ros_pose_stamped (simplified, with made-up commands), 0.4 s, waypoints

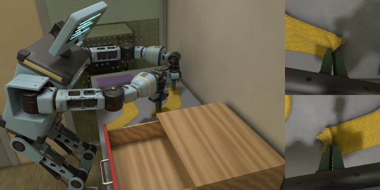R 590 78 40, 0 0 -100, 73 68 0, 4. L 681 338 40, -1 1 -100, -13 99 1, 6. Base. Camera 637 -1071 793, -10 86 -50, 99 9 -5
right_pose: {position: {x: 0.5903, y: 0.0778, z: 0.0404}, orientation: {x: -0.400, y: -0.917, z: -0.001, w: 0.002}}
right_gripper: {position: 0.0041}
left_pose: {position: {x: 0.6815, y: 0.3384, z: 0.0402}, orientation: {x: 0.063, y: -0.998, z: -0.004, w: 0.005}}
left_gripper: {position: 0.0059}
base: {forward: 0.0000, left: 0.0000, turn_left: 0.000}

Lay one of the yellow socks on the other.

right_pose: {position: {x: 0.5638, y: 0.0878, z: 0.1175}, orientation: {x: -0.400, y: -0.917, z: 0.000, w: 0.002}}
right_gripper: {position: 0.0064}
left_pose: {position: {x: 0.6553, y: 0.3469, z: 0.1170}, orientation: {x: 0.063, y: -0.998, z: -0.004, w: 0.004}}
left_gripper: {position: 0.0082}
base: {forward: -0.0003, left: 0.0000, turn_left: 0.000}
